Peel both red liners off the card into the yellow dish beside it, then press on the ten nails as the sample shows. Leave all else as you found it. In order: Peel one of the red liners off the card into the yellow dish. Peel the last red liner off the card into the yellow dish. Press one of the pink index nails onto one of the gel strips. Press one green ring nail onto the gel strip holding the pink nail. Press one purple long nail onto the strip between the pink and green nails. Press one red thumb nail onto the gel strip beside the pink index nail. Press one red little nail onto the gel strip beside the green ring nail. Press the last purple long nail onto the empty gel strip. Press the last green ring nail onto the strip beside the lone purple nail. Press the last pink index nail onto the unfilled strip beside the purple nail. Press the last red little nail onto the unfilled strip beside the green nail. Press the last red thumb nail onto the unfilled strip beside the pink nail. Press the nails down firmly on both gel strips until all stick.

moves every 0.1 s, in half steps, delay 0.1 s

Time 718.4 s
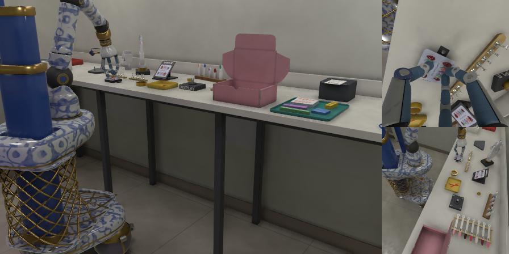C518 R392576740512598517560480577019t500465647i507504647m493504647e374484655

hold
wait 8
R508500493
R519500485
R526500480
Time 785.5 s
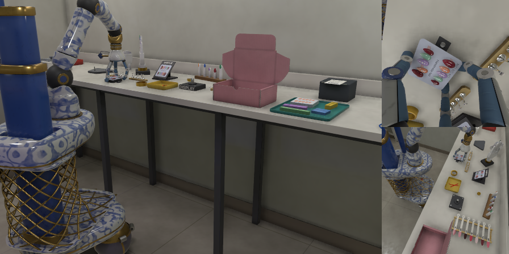C518 R398583741499600500561501579078t500422648i528516647m473516647e388492666

Rt500495498
Rt500494498
hold
hold
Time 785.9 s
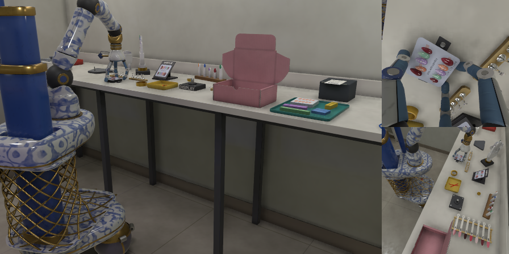C518 R398583741499600500561500579084t500415646i528516647m473516647e388492666

Rt500496498
Rt500495498
hold
Rt500499500
R501500503
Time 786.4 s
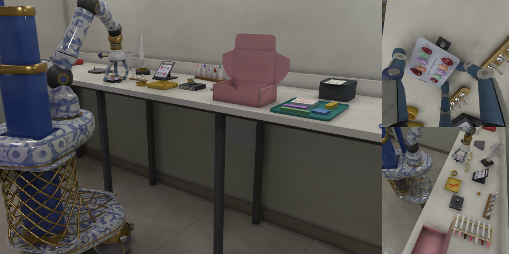C518 R398583741499600500561500579087t500410644i528516647m473516647e388492666

R503500504
R504500505t500501500
R504496505
R503492504
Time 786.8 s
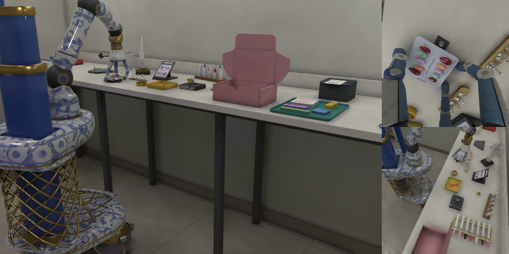C518 R399583742499600500561500579086t500411644i528516647m473516647e389492666

R501486503
R500482500
R500478500
R500478500
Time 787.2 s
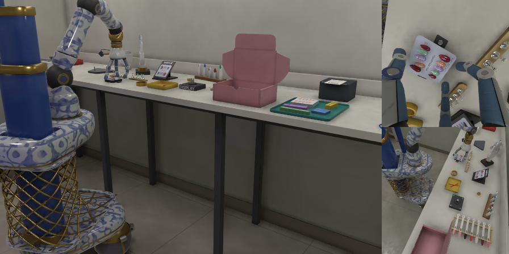C518 R399580743499600500561500579086t500411644i528516647m473516647e388492666

R498480499
R498488499
R500494500
hold
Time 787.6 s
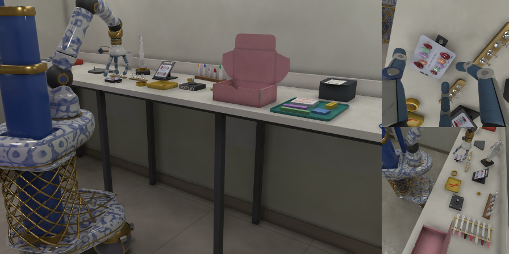C518 R399577743499600500561500579086t500411644i528516647m473516647e387491665

R500498500
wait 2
Rt500505501i492496500m507496501
Rt500512504i494497501m506497501
Rt500523508i494497502m506497502
Rt500523506i494497501m506497501
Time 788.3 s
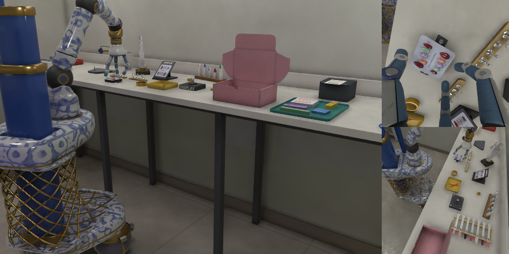C518 R399577743499600500561500579073t500419647i523513648m477513648e387491665

Rt500520504i494497501m506497501
Rt500513501i494496500m506496500
Rt500511500i493496500m507496500
Rt500509499i492495499m508495499
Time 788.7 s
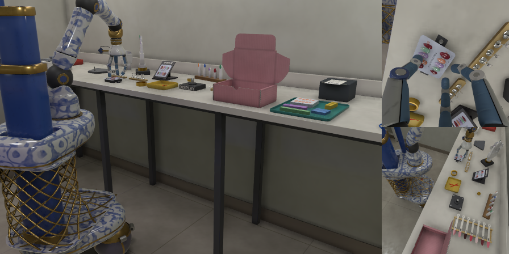C518 R399577743499600500561500579048t500443652i517510649m483510649e387491665

Rt500509499i491495498m509495498
Rt500508498
Rt500508497
Rt500507497i498499499
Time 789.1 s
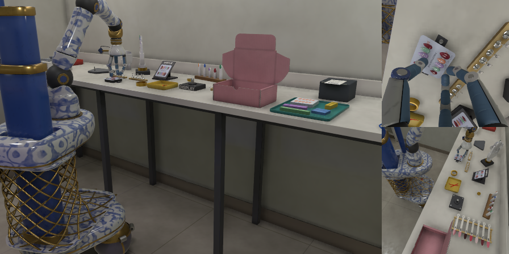C518 R399577743499600500561500579027t500455651i508505647m492505647e387491665

R500498500502500501500t500508497
R499496497507500495500e493492483
R497494496515500488500
R496492495520500483500
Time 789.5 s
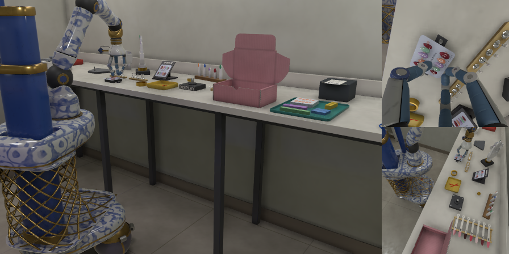C518 R399576742502600504561496579020t500463647i508504647m493504647e385489662

R493494496522500484500
R496500495514500489500
R499506497507500495500
R500508500
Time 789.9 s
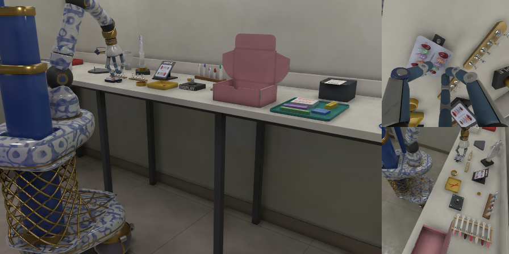C518 R398576742511598516560481577020t500464647i508504647m493504647e378486657

R500506500
hold
hold
hold
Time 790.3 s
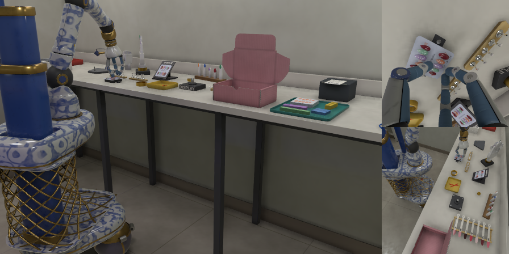C518 R398577742512598516560480577020t500464647i508504647m493504647e378486657

R500504500
R500506500
R500506500
R500504500
R500504500
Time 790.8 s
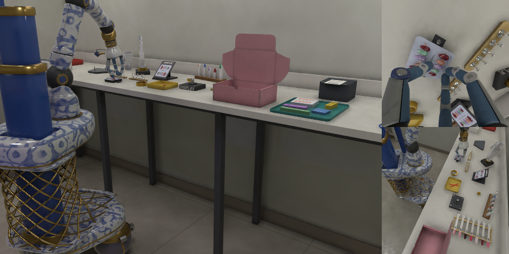C518 R398578742512598516560480577020t500464647i508504647m493504647e379486657

R500504500
R500504500
R500506500t500499500
R500508500t500498500
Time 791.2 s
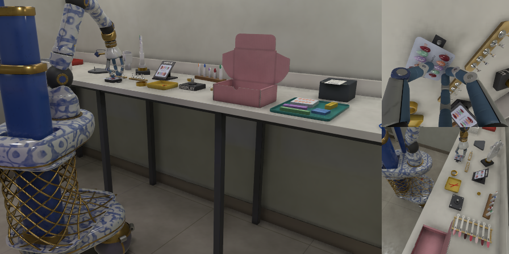C518 R398578742511598516560480577018t500466646i508504647m493504647e379486657

hold
R501508503t500496501
R501508503
Rt500495502
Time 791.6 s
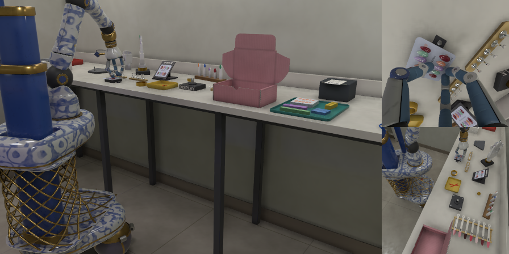C518 R398579742511598516560481578018t500466645i508504647m493504647e379486658

R500510500
Rt500495503
Rt500494504
Rt500492504
Rt500491503
Rt500489502
Rt500488501
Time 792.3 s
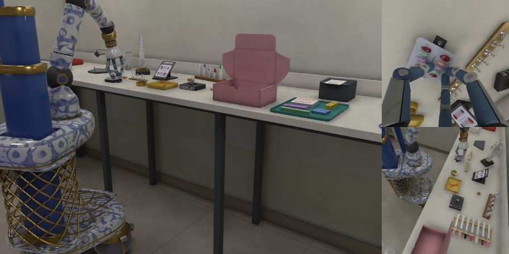C518 R398578742511598515560481578018t500467647i508504647m493504647e379486658

R501512503t500487501
Rt500487501
Rt500487501
R500508500
R498502499t500490503
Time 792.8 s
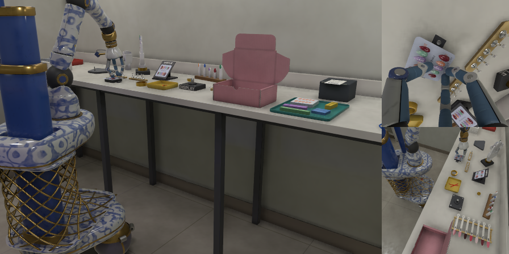C518 R398579742511598516560481578019t500464645i508504647m493504647e380486658

R498494499t500491504
R498490499t500496504
R500490500t500503502
R500492500t500510500
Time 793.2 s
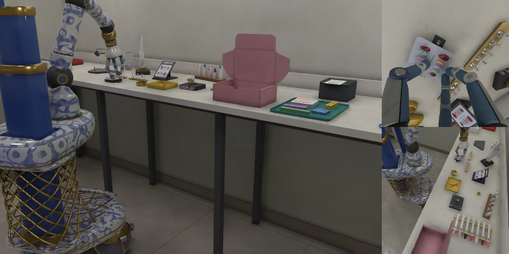C518 R398577742511598516560480577023t500459649i508504647m493504647e378486657

Rt500508498
Rt500503498
Rt500499498
Rt500498499
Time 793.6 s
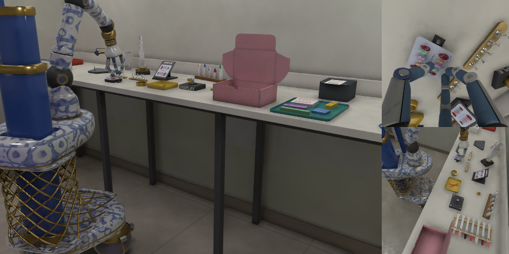C518 R398576742511598516560480577018t500466647i508504647m493504647e378486657

hold
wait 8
R505500496
R511500492
R512500490
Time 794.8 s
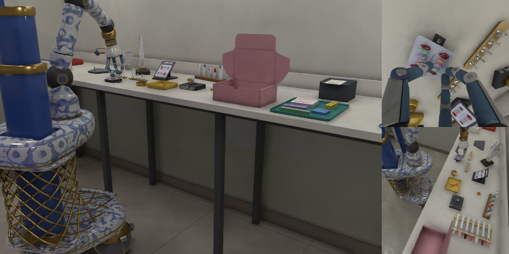C518 R399576741512598516560480577019t500465647i508504647m493504647e378486656

R511502492
R507502495
R504502497
hold
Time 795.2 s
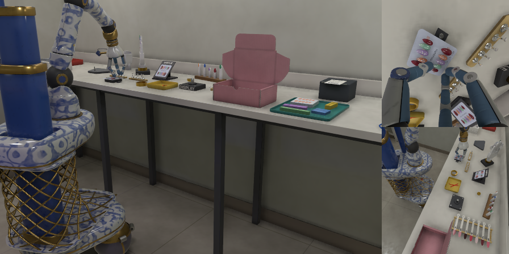C518 R401577740512598516560480577019t500465647i508504647m493504647e378485656

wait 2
R502502496
R503502495
R503504495
R502504496
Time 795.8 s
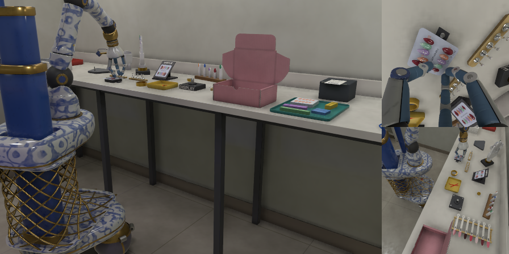C518 R401577740511598516560480577019t500465647i508504647m493504647e378485655

R501504498
R501502498
R499502497
hold
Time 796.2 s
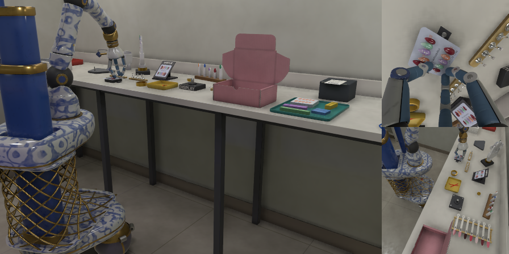C518 R401578739512598516560480577019t500465647i508504647m493504647e378485655

R496500498
hold
R496500498
hold
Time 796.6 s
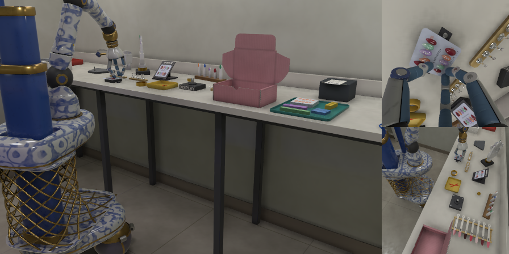C518 R401578739512598516560480577019t500465646i508504647m493504647e377485655

R498500499
R498500499
R496500498
hold
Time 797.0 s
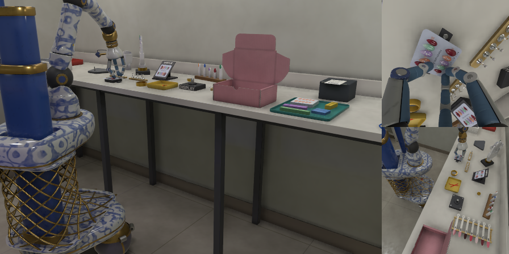C518 R400578738512598516560480577019t500465646i508504647m493504647e377485655

hold
hold
hold
hold
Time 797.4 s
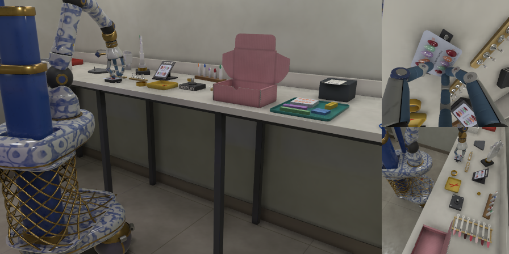C518 R400578738511598516560480577019t500465646i508504647m493504647e377485655

R498500499
hold
R500500500
hold
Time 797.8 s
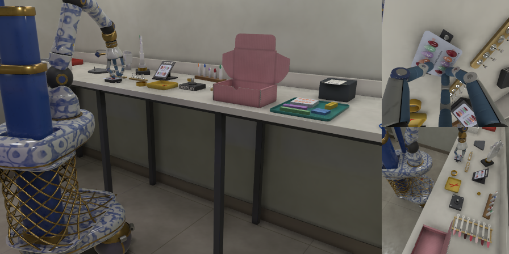C518 R400578738511598516560480577019t500465646i508504647m493504647e377485655

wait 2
Rt500500499
R502498501
R503496504
R503494504t500500501
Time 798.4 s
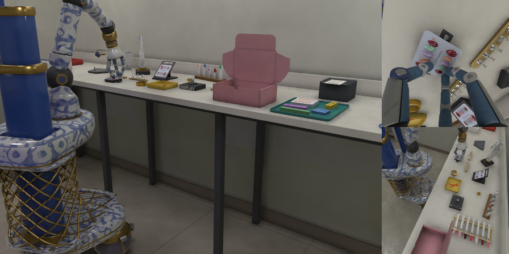C518 R400578738511598516560480577019t500465646i508504647m493504647e377485655

R497494505t500499501
R494496508
R491500509
R490502506
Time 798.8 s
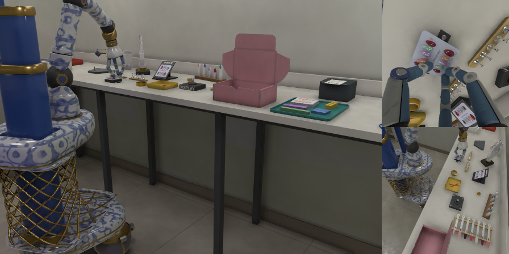C518 R400577740512598516560480577019t500464646i508504647m493504647e377485655

R492504503
R495504502
R497504501
R498502499
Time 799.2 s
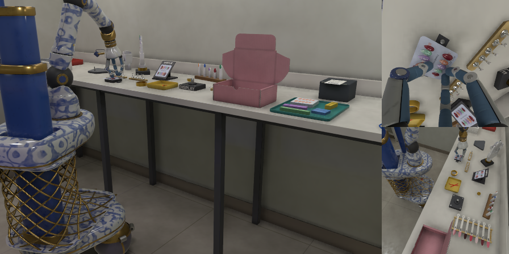C518 R398578740512598516560480577019t500464646i508504647m493504647e377485656

R497500496
hold
R499500497
R500502496t500501500
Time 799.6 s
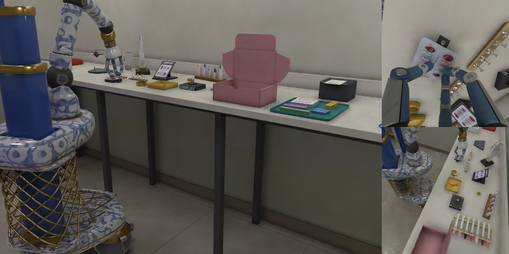C518 R398578740512598516560480577019t500464646i508504647m493504647e377485656

R500500496
hold
R502500496
Rt500499501
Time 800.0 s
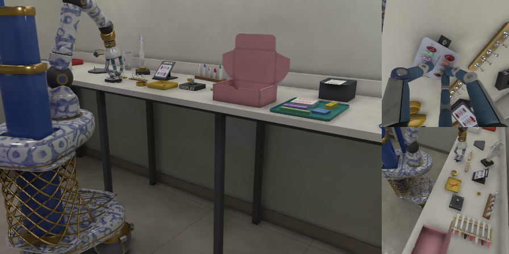C518 R398578739511598516560480577019t500465646i508504647m493504647e376485655

hold
R501500498t500498500
Rt500497500
Rt500497499
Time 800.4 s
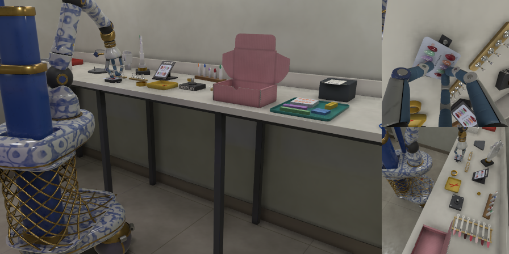C518 R398578739511598516560480577019t500465647i508504647m493504647e376485655

hold
hold
Rt500500501
Rt500502501
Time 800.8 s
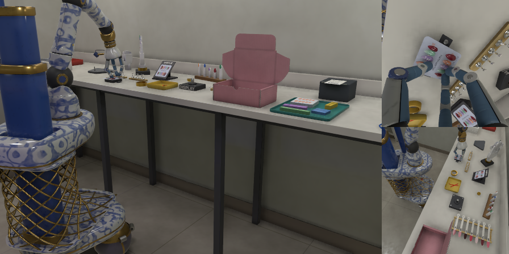C518 R398578739511598516560480577020t500463646i508504647m493504647e376485655

Rt500504501
Rt500505501
Rt500504500
R502498501t500501500
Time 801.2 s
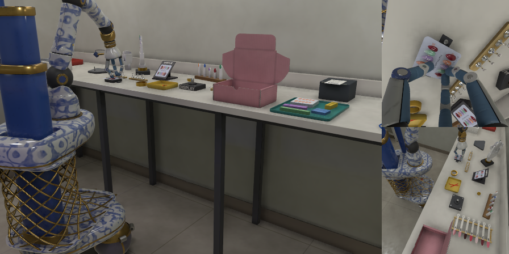C518 R398578739511598516560480577017t500467647i508504647m493504647e376485655

Rt500498499
R502496501t500496500
R500494500
R499492497
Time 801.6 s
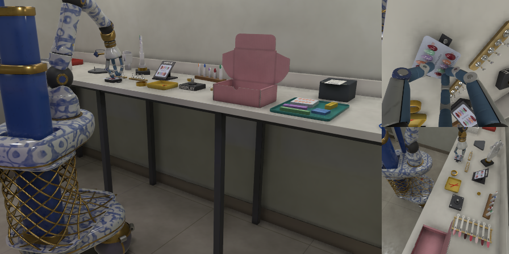C518 R398578739511598516560480577018t500466647i508504647m493504647e376485655

R497492494
R493494487
R490498479
R488500476
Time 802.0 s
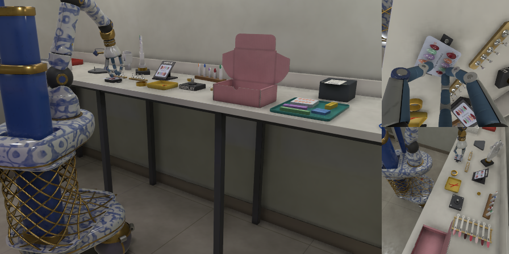C518 R397576737512598516560480577019t500465647i508504647m493504647e373484652

R488502476
R491502482
R493502487
R497504494
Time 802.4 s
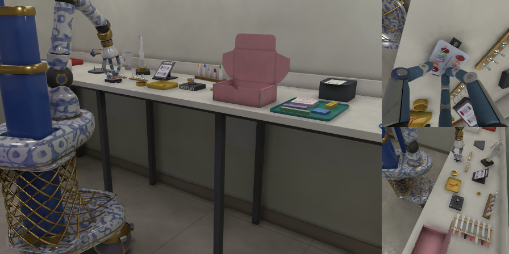C518 R395577733512598517560480577019t500465647i508504647m493504647e369482650

R499504497
hold
hold
R500500500
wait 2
